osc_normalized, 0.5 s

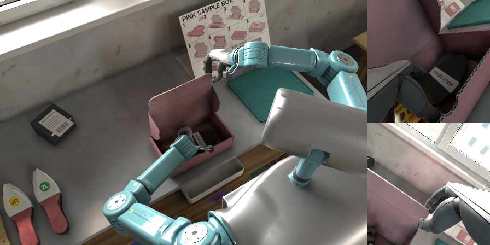R 560 -121 1064, 12 20 -97, 99 -1 12, 24, tips 16 28 124, 21 66 125, 4 68 125. L 493 1 797, -2 -17 -98, -94 33 -4, 96, tips 16 6 124, 21 -104 125, 4 -104 126. Base. Camera -69 365 1931, 49 -29 -82, -51 -86 0

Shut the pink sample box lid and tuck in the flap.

[0.024, 0.289, -0.022, 0.001, -0.177, -0.002, 0.71, 0.003, 0.072, -0.011, 0.000, -0.053, -0.007, 0.001, -0.044, -0.005, 0.000, 0.000, 0.000, 0.000, 0.000, 0.000, -0.94, 0.000, 0.000, 0.000, 0.000, 0.000, 0.000, 0.000, 0.000, 0.000, 0.000, 0.000, 0.000]
